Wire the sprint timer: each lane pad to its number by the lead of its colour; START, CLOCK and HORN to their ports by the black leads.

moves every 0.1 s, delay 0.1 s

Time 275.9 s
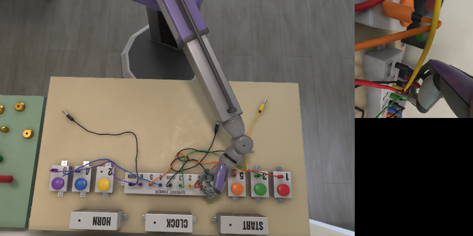C577 R520757243412541477523495403000t517535606i519557603m507532569r492528564l483531556e545726302

R499503500
R499503501
R500504501
R500504501
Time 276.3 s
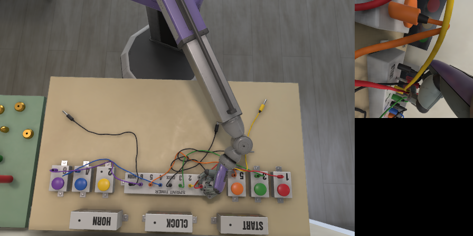C577 R520759242412541477523495403000t517535606i519557603m507532569r492528564l483531556e545728302

R500503501
R499501501
R499500501
hold
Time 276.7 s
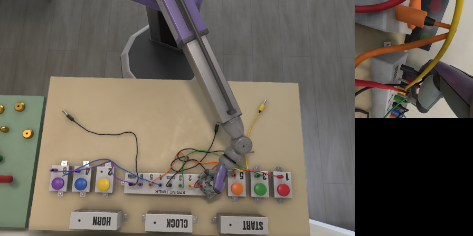C577 R520760243412541477523495403000t517535606i519557603m507532569r492528564l483531556e545729302

hold
R499501501
R499504501
R499507500
R499508500
